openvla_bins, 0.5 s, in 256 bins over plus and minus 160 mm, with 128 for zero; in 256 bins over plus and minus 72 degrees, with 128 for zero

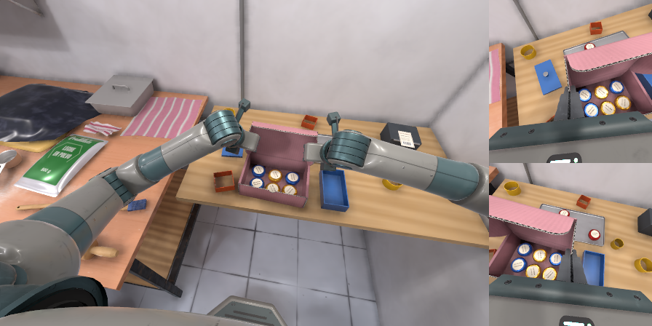R 235 -20 709, 6 3 100, 99 8 -7, 2. L 7 -63 744, 22 6 97, 93 29 -23, 2. Base. Head 10 51. Camera 709, 0 -63 -78

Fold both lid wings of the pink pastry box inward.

126 128 127 128 128 129 26 129 128 128 128 128 127 26 128 128 128 128 128
